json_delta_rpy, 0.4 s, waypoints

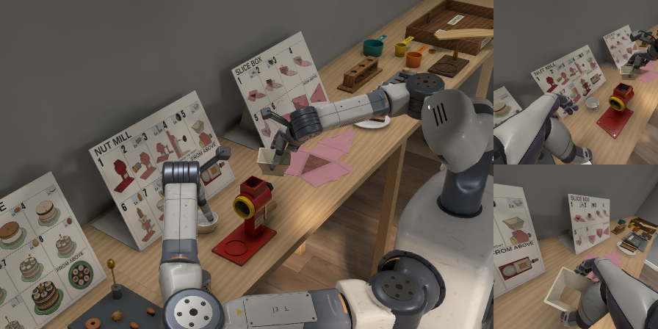R 631 -284 1003, 32 16 -93, 48 -88 1, 70, tips 15 5 124, 24 91 125, 6 89 125, -10 41 57, -22 41 51. L 576 115 1104, -12 -38 -92, -91 40 -4, 74, tips 15 -2 125, 24 -91 125, 6 -91 126, -10 -40 66, -21 -39 60. Base. Camera -162 987 1956, 48 -69 -55, -82 -58 1

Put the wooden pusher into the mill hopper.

{"right": {"position": {"x": -18.2, "y": 91.0, "z": 90.7}, "rotation": {"roll": -0.6, "pitch": 0.2, "yaw": 33.3}, "grip": 0.57, "thumb": {"thumb_x": 1.4, "thumb_y": 23.1, "thumb_z": -1.3}, "index": {"index_x": -1.1, "index_y": -13.0, "index_z": 0.7}, "middle": {"middle_x": 0.0, "middle_y": -11.6, "middle_z": -1.5}, "ring": {"ring_x": -0.5, "ring_y": 0.6, "ring_z": -0.6}, "little": {"little_x": 0.3, "little_y": 0.1, "little_z": -0.3}}, "left": {"position": {"x": 40.1, "y": 40.5, "z": -71.8}, "rotation": {"roll": 16.7, "pitch": -5.2, "yaw": -24.7}, "grip": 0.77, "thumb": {"thumb_x": 0.1, "thumb_y": 0.6, "thumb_z": 0.1}, "index": {"index_x": 0.0, "index_y": -0.3, "index_z": 0.0}, "middle": {"middle_x": 0.0, "middle_y": -0.5, "middle_z": 0.0}, "ring": {"ring_x": 0.0, "ring_y": -0.1, "ring_z": -0.4}, "little": {"little_x": 0.2, "little_y": 0.1, "little_z": 0.1}}, "base": {"forward": -0.1, "left": -0.1, "turn_left": 0.0}}
